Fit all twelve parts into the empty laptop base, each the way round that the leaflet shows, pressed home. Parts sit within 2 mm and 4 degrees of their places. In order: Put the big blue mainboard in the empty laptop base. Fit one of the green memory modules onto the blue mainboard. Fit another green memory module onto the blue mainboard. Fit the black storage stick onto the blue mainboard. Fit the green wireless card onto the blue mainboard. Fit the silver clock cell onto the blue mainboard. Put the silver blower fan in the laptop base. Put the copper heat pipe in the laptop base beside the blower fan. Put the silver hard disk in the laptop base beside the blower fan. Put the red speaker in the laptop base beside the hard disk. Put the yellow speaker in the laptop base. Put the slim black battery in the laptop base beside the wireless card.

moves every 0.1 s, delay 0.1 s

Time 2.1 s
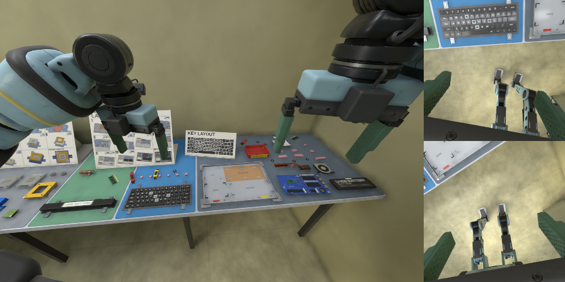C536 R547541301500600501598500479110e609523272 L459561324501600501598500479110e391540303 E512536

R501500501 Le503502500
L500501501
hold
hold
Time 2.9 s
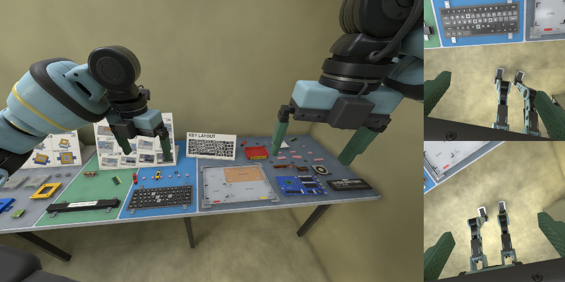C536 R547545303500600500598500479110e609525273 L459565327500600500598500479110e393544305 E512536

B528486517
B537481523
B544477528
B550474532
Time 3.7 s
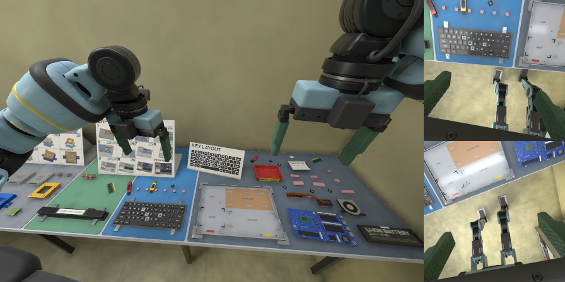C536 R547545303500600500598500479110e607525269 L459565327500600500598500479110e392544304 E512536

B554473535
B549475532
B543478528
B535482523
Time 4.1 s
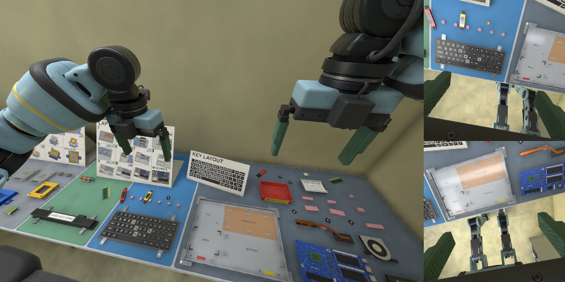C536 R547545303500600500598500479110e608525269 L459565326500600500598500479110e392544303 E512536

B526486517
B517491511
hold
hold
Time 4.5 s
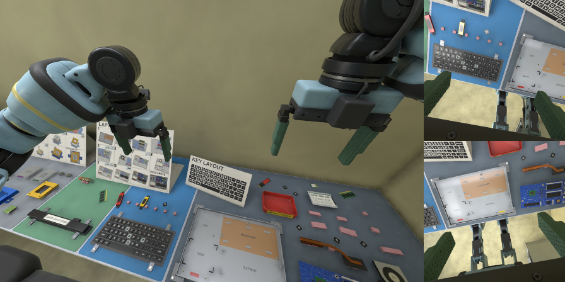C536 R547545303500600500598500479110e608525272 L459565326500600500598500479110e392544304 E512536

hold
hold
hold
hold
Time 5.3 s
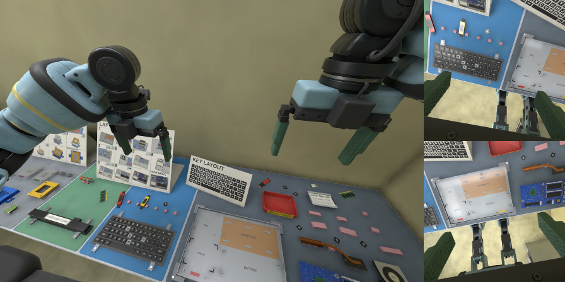C536 R547545303500600500598500479110e609525273 L459565327500600500598500479110e393544305 E512536

E499501
E488515
E469537
E454555
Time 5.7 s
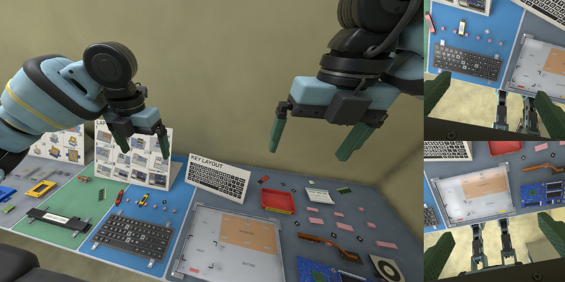C539 R544543306500600500599500484110e607524279 L455564325500600500599500484110e390543300 E509539

E454554
E469536
hold
hold
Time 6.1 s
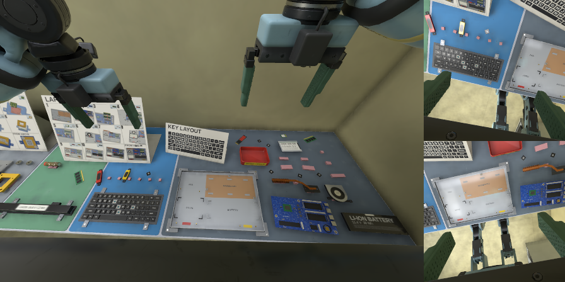C549 R532540314500600500600500500110e598521297 L441561319500600500600500500110e380540284 E501550

hold
hold
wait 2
R504506498500500500460e507498496 L496506497e493498493
R509513496500500500460e516496491 L492513494e487495486
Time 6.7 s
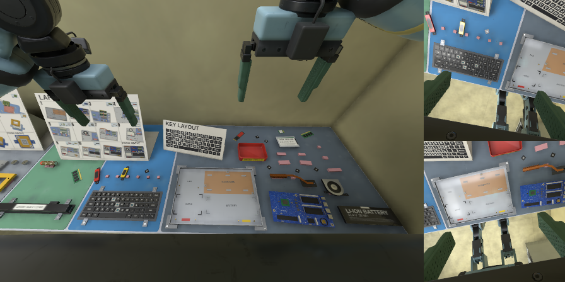C550 R531541314500600500600500501110e598520298 L440561318500600500600500500110e380539283 E500550

R515522492500501500460e526494485 L486522488e480494477
R522531489500501500460e533494479 L481530483e475496469
R526537488500501500460e536498476 L477536480e474505465
R527539487500501501460e534507478 L475538480e477511465
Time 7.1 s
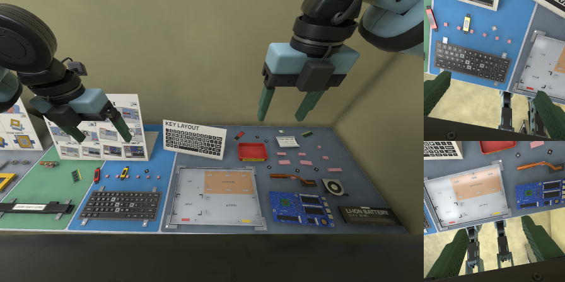C550 R539552311500600500600500500070e608518291 L433572312500600500600500500110e372537273 E500550

R528541487500501500460e532518481 L474540480
R528541487500501500462 L474540480
R528540487500501500500 L475539480
R528540486499502500500 L475539479
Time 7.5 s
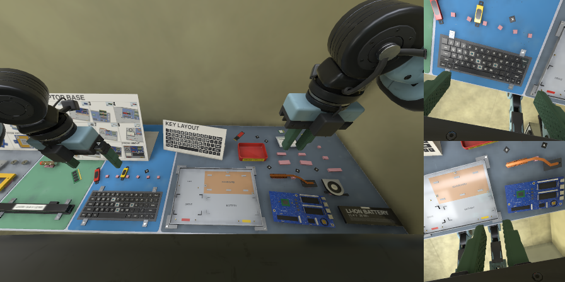C550 R551570305500600500600500498016e623525282 L422590303500600500600500500110e362542257 E500550

R528540486 L475540479
R528540487500501500500 L475539480
R528541487 L476537481
R528541487500501500500 L478534483
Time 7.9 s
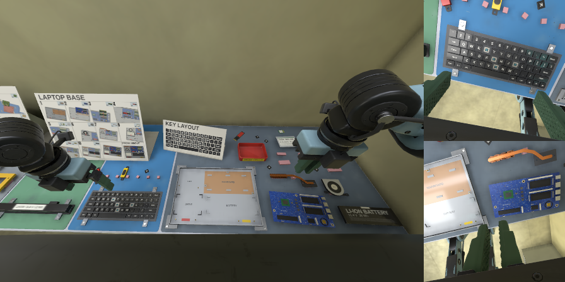C550 R564588299499600500600501496014e634536271 L410607295500600500600500500110e357545241 E500550

R528540487500502499500 L486526488
R528540487 L493517494
R529541487500501500500 L498509499
R528540487500501500500 L500503500
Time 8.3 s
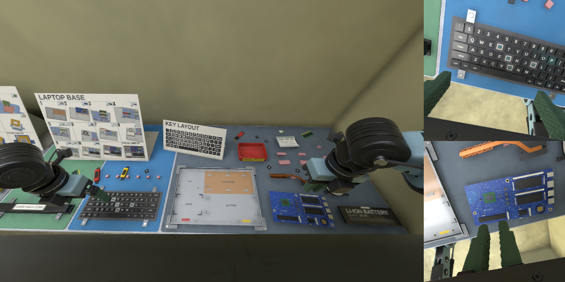C550 R576606293500600500600500494014e642544256 L405618290500600500600500500110e356545233 E500550

R526538487
R523534488500501500500
R516526493
R507518497
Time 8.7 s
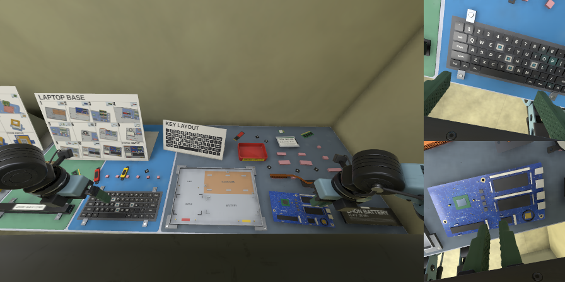C550 R587622288500600499600500492014e646547243 L405618290500600500600500500110e356545233 E500550

R502509499
hold
hold
hold
R497506502
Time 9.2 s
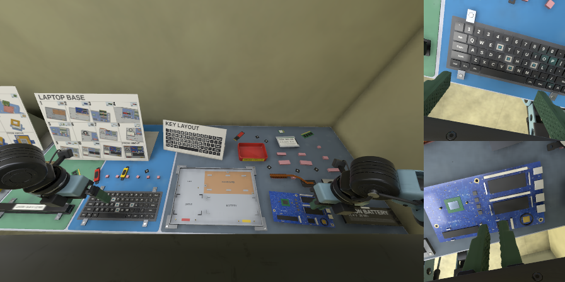C550 R588626288500600500600500492014e646548242 L405618290500600500600500500110e356545233 E500550

R494513503500501500500
R491519504e495505517
R490522505
R490523506
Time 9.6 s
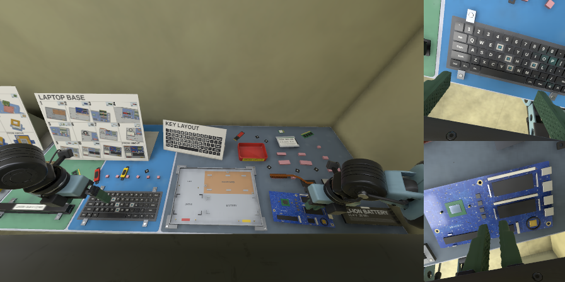C550 R586631289500600499600500492014e645550247 L405618290500600500600500500110e356545233 E500550

R491522504500501500500
R494516502
R498512501
R500508500
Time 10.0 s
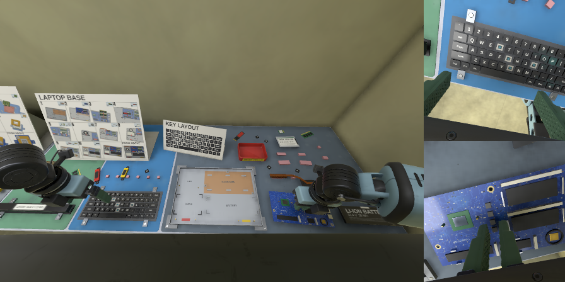C550 R582641291500600500600500491014e642555254 L405618290500600500600500500110e356545233 E500550

R500506500
hold
R500502500
hold
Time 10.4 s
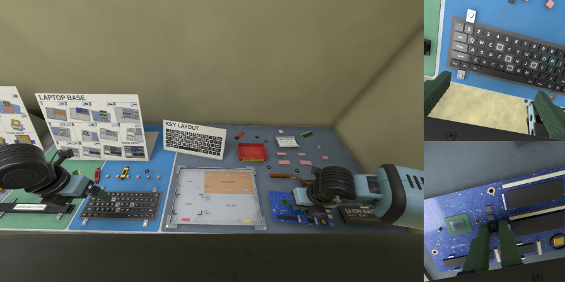C550 R582643291500600500600500491014e642555254 L405618291500600500600500500110e356545233 E500550

hold
R500502500500500500486
hold
hold
hold
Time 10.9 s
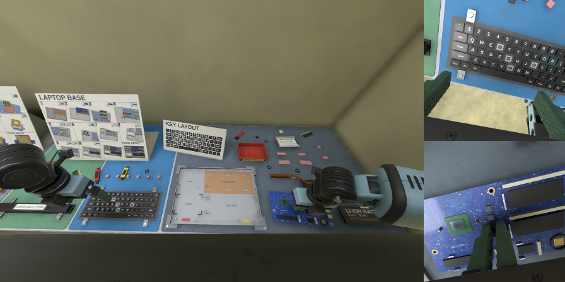C550 R582643291500600500600500491007e642555254 L405618290500600500600500500110e356545233 E500550

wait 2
R499495500
R497487502
R487477506
R476473509500499500500
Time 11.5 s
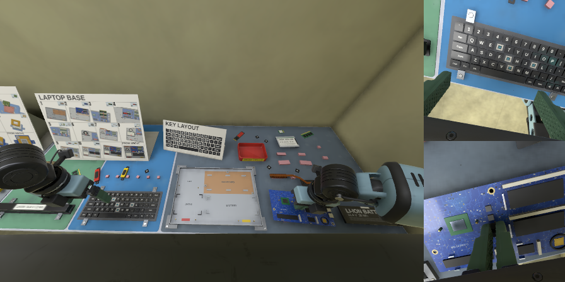C550 R581639291500600500600500490007e642554254 L405618290500600500600500500110e356545233 E500550

R465482515e483501535
R456494519500498500500e474506546
R452500520e468509548
R452500519501498500500
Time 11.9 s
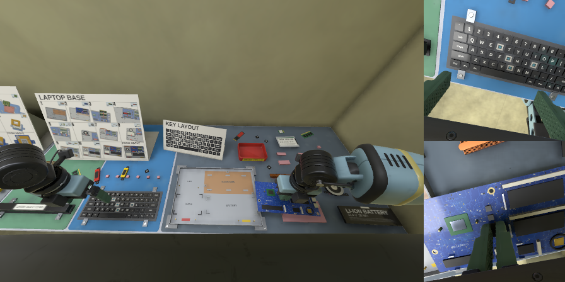C550 R564633298500600500600500493007e635555268 L405618290500600500600500500110e356545233 E500550

R452499519
R452499519500498500500
R452499519
R452500519500498501500
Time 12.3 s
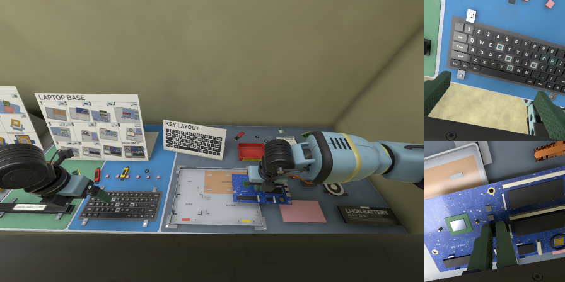C550 R543633306500600500600500495007e618559286 L405618290500600500600500500110e356545233 E500550

R453500519
R455501519501498500500e456502523
R463507515
R473514511
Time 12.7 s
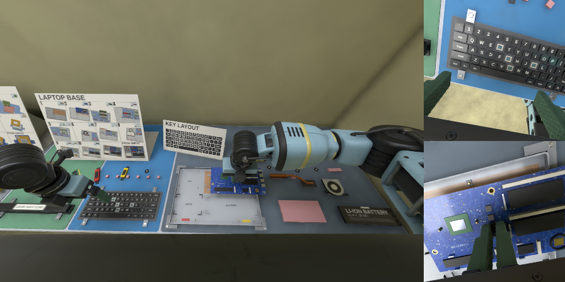C550 R522633314500600500600500498007e599562298 L405618290500600500600500500110e356545233 E500550

R486518506
R495516502
R499509500
R501502500500499500500
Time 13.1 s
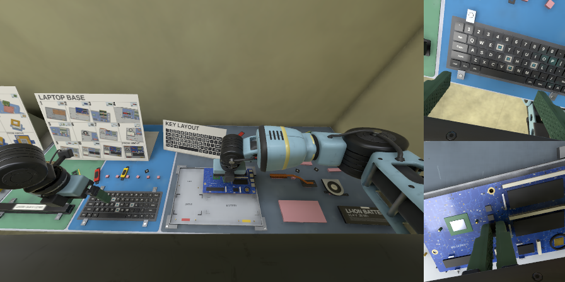C550 R517640317500600500600500498007e590566300 L405618290500600500600500500110e356545233 E500550

hold
hold
hold
R500502500500501500500
R500505499
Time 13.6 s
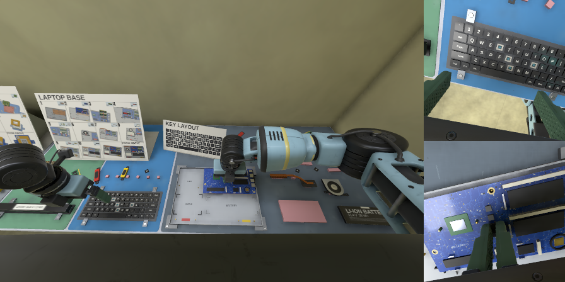C550 R517641317500600500600500498007e590567300 L405618290500600500600500500110e356545233 E500550

R500506499
R500504500
R500504500
R500504500
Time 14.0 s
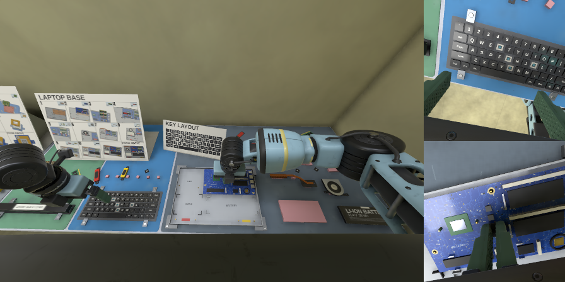C550 R517643317500600500600500498007e590568300 L405618290500600500600500500110e356545233 E500550

hold
hold
R500501500500500500510
R500501500500500500505
hold
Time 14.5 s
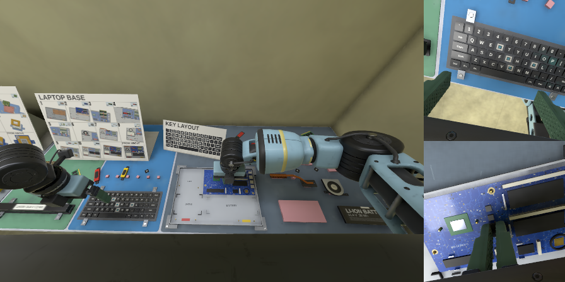C550 R517644317500600500600500498007e590568300 L405618290500600500600500500110e356545233 E500550

hold
R500498500
R500492500
R500487500
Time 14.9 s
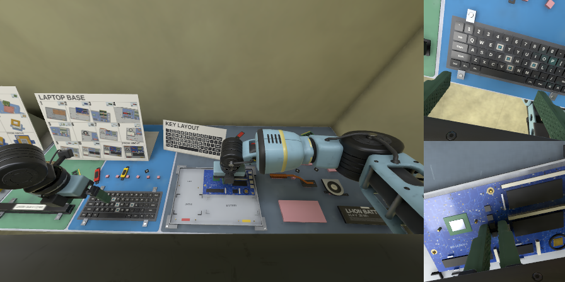C550 R517643316500600500600500498012e590568300 L405618290500600500600500500110e356545233 E500550

R500485500
R500488500
hold
R499499500
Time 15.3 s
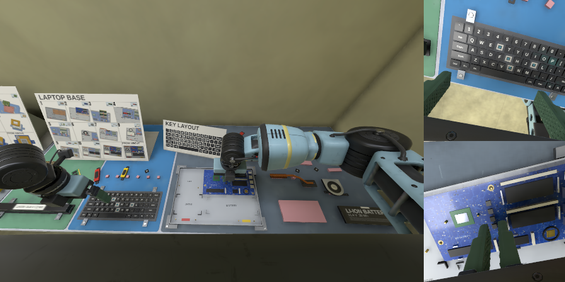C550 R517638317500600500600500498012e591565300 L405618290500600500600500500110e356545233 E500550

hold
hold
R503493499 L494501504499503500476
R509486497 L487503508499506500500
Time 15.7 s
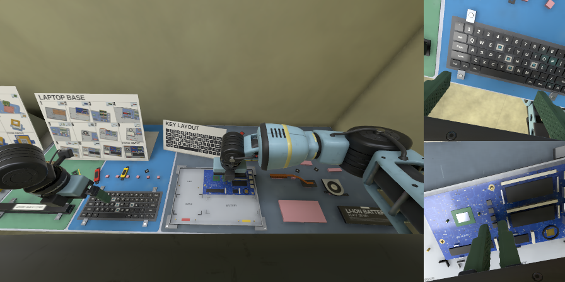C550 R517637317500600500600500498012e590565300 L405618290500600500600500500110e356545233 E500550

R523486492 L478506513500510500500
R538489487 L469509518500514500500
R547491485 L464510522500517500500
R550493484 L462510523500518500500
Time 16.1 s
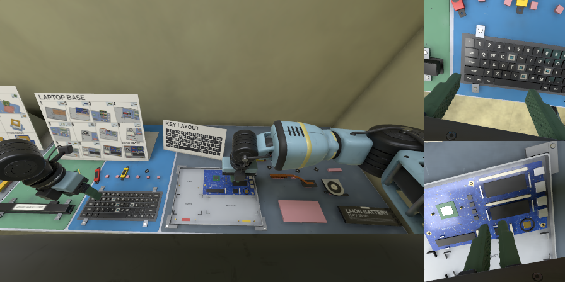C550 R527632313500600500600500498012e601561297 L396621296500600499599500485086e356545233 E500550

R550494483 L461510523500518500500
R551494482 L460510523501518500500
R551493482e542486463 L460510524501518500500
R551493483e538485460 L461510524500518500500
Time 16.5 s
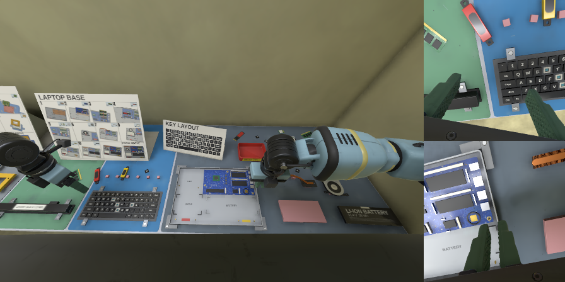C550 R549629306499600500600501498012e622557284 L379625306500600500591500459086e356547236 E500550

R550494484 L461510524500518500500
R551494483 L461510523501518500500
R551493483 L463511522501517500500
R550493483 L467512520500515501500
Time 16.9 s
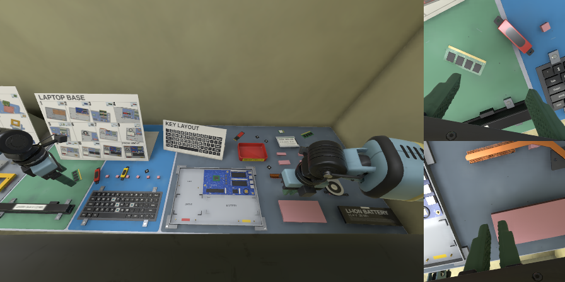C550 R574625297499600500600501498012e641550257 L359631318501600500574499433086e359551246 E500550

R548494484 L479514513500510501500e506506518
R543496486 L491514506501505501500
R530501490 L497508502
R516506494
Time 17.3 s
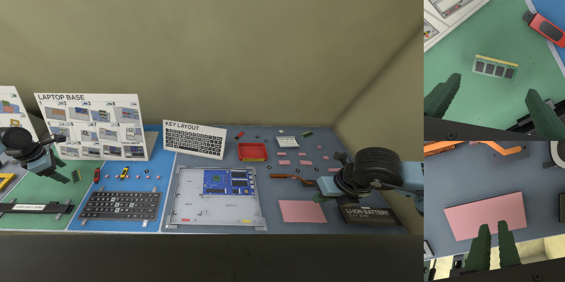C550 R592623291499600500600501498012e647546240 L352636323500600500565499424086e361553251 E500550

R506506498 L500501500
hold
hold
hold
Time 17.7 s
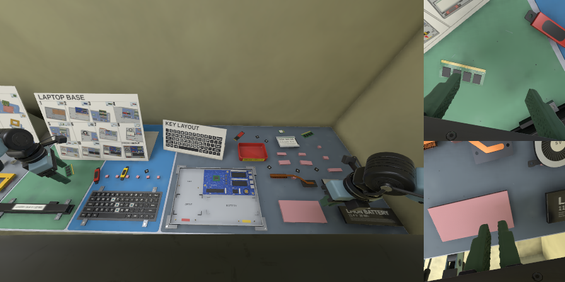C550 R597625290499600500600501498012e647546236 L351636323500600500565500424086e361553251 E500550

L495504504500501500479
L489508508
L485512511500501499500
L482513512
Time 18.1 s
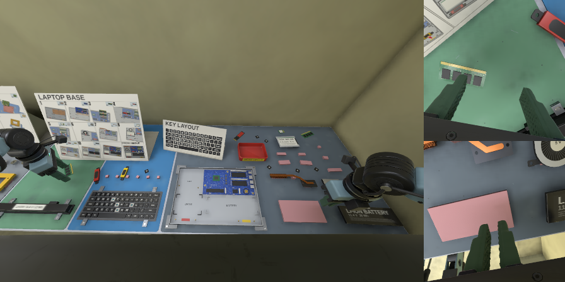C550 R597625290500600500600500498012e647546236 L349638325500600500565500424065e362555254 E500550

L488513508500501500500
L495512503
L498509501
L500506500
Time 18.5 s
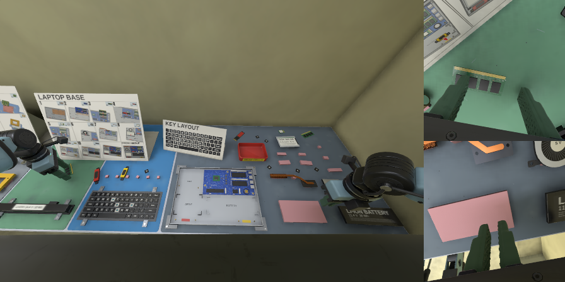C550 R597625290500600500600500498012e647546236 L344644328501600500564499423065e366559260 E500550

L500503500
hold
hold
L500503499499500500492
hold
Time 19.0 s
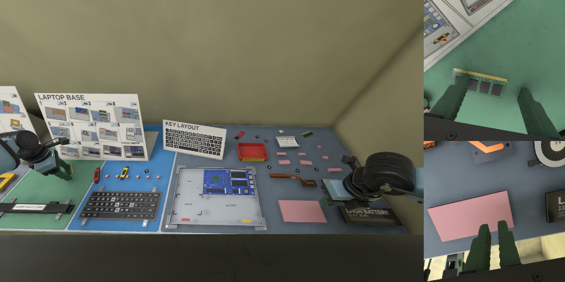C550 R597625290500600500600500498012e647546236 L344645328500600500564500423065e366560261 E500550

hold
hold
hold
hold
L501503499499500499508
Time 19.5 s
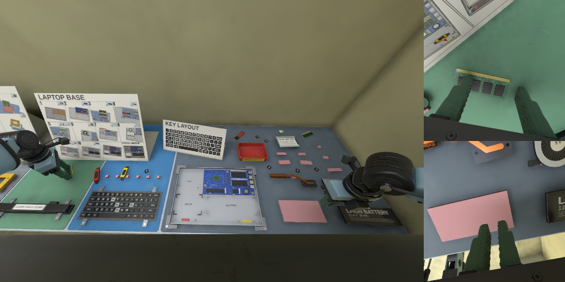C550 R597625290500600500600500498012e647546236 L344645328500600500564500423057e366560261 E500550

hold
hold
hold
L500499499
L500491499
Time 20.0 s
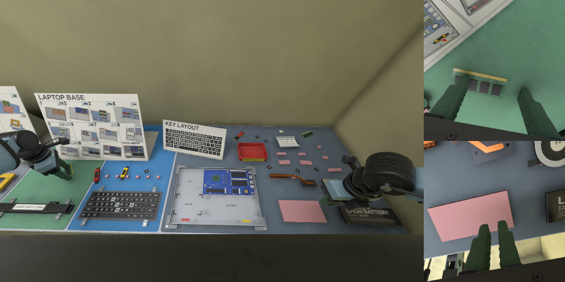C550 R597625290500600500600500498012e647546236 L344645328500600500564500423065e366560261 E500550

L500484500
L500481500
L500486500
L500494500500500500500
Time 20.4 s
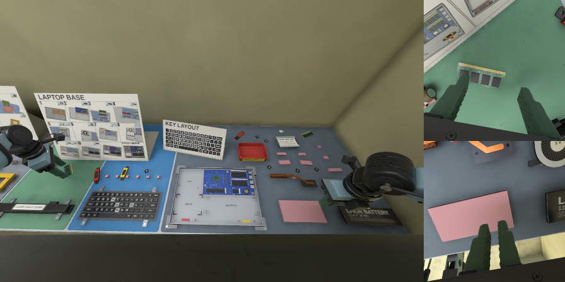C550 R597625290500600500600500498012e647546236 L344639328501600499564499423065e365557259 E500550

hold
L500500500
hold
L499499500499500501521
L498498501498500503500
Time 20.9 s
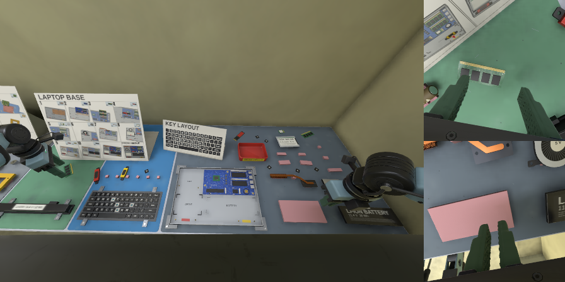C550 R597625290500600500600500498012e647546236 L344638328500600499564499423067e364556259 E500550

L497496503496500505500
L495495503494500507500
L493497505495499507500
L492502508497499504500
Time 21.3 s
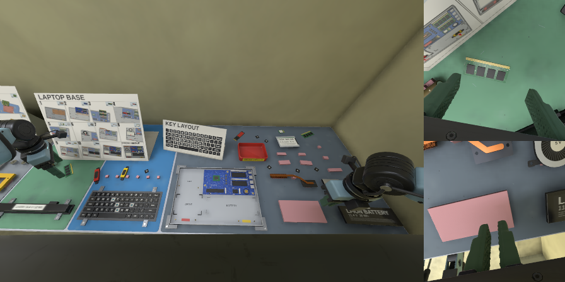C550 R597625290500600500600500498012e647546236 L342636329492599493564500423086e366556262 E500550

L494504506498500502500
L497503503
hold
hold
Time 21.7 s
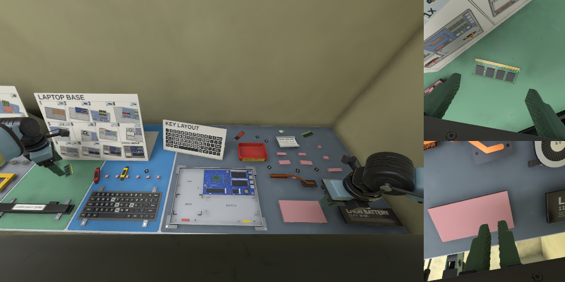C550 R597625290500600500600500498012e647546236 L340637332489599491564500423086e369558267 E500550

hold
L499505500500500500479
L499510499
L499513499501501500500
L498513499
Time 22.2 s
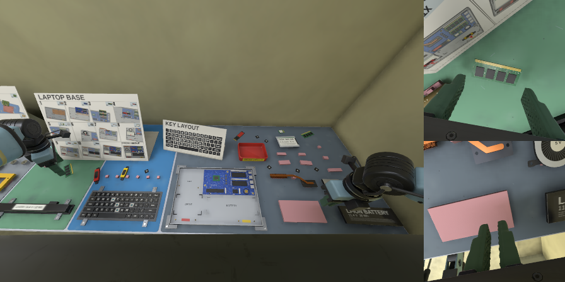C550 R597625290500600500600500498012e647546236 L339639331489599490564500423068e370559267 E500550

L498511499
L499509500
L500506500
L500505500
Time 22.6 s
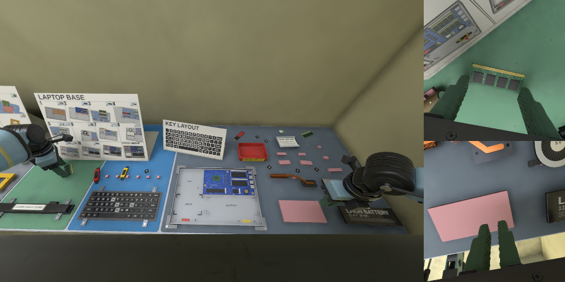C550 R597625290500600500600500498012e647546236 L339644331489599491564500423065e371562268 E500550

hold
hold
hold
L500501500500500500492
hold
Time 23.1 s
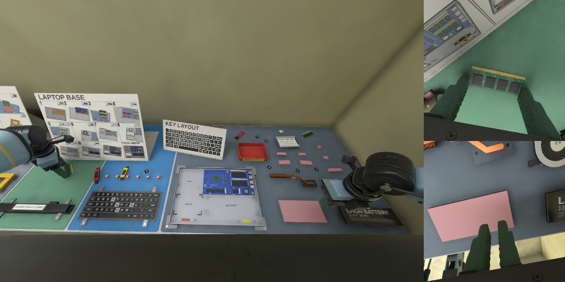C550 R597625290500600500600500498012e647546236 L339645331489599492564500423065e371562269 E500550

hold
hold
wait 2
L501494500
L504485500e494488495
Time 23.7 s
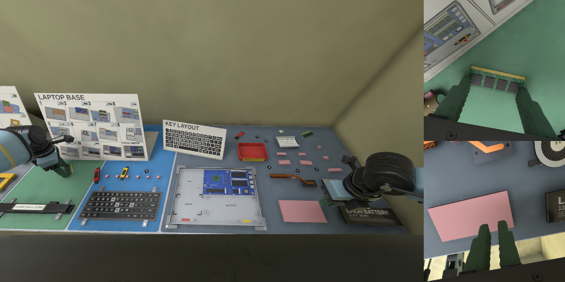C550 R597625290500600500600500498012e647546236 L339644331489599491563500423059e371562268 E500550

L512473500500499500500
L522467499500498500500
L537477498499496500500
L548491498499494500500
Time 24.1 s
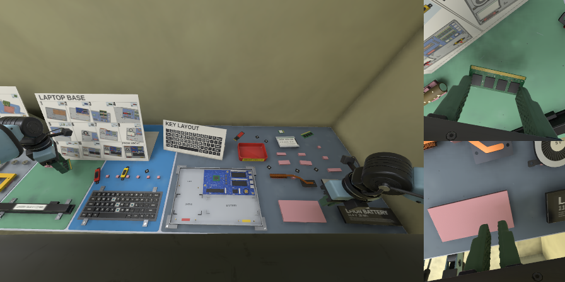C550 R597625290500600500600500498012e647546237 L346634331489599492565501424059e367556264 E500550

L554499499500493500500
L554501499500493500500e500498501
L554501498499493499500e503498506
L555500499500493499500
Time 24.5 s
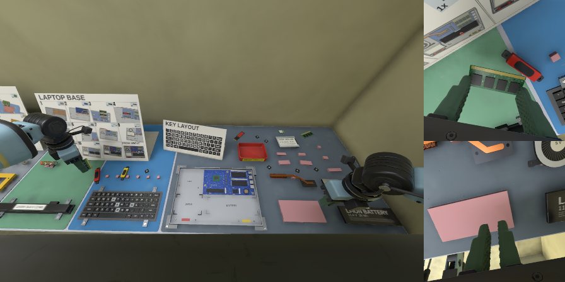C550 R597625290500600500600500498012e647546237 L370633330490599490573501431059e365554262 E500550

L554500499500493500500
L554501498499493500500
L554501499500493499500
L554501499500493500500e512504518
